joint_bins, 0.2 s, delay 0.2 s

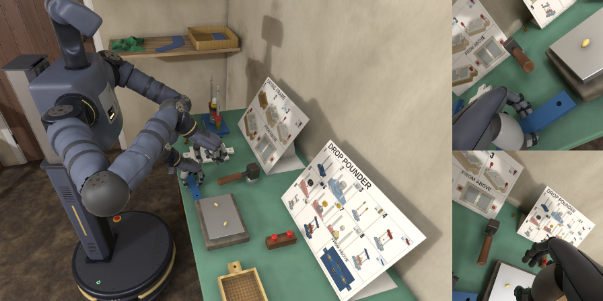R joints 91 60 -83 132 60 -84 72, 472 -200 232, 0 0 -100, 100 0 0, 41, tips 15 19 125, 24 74 125, 6 75 126, -10 41 66, -21 39 59. L joints 60 -2 -97 100 27 -107 116, 403 -94 15, 0 0 -100, -96 -29 0, 26, tips 15 -26 124, 24 -67 125, 7 -67 125, -10 -40 60, -21 -40 54. Torso joints 688. Base. Camera 465 -932 837, 7 79 -61, 100 -7 2

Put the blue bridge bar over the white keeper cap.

127 128 127 128 127 128 129 107 128 128 128 128 128 128 128 128 128 128 128 128 128 128 128 137 133 135 141 137 119 127 30 128 128 128 128 128 128 128 128 128 128 128 128 128 128 128 129 128 128 128
